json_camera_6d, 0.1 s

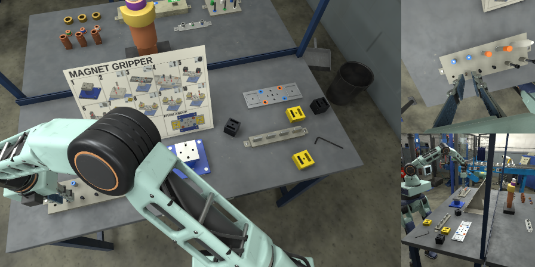R -411 192 752, 2 46 89, 97 -21 9, 23. Base. Camera 824, 0 -46 -89
{"arm": {"position": [-0.411, 0.192, 0.752], "rotation": [-0.233, -0.863, 0.448, 0.972, -0.215, 0.092], "gripper": 0.023}, "base": [0.000, 0.000, 0.000]}

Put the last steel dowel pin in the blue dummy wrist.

{"arm": {"position": [-0.415, 0.203, 0.771], "rotation": [-0.234, -0.866, 0.443, 0.972, -0.210, 0.103], "gripper": 0.023}, "base": [0.000, 0.000, 0.000]}
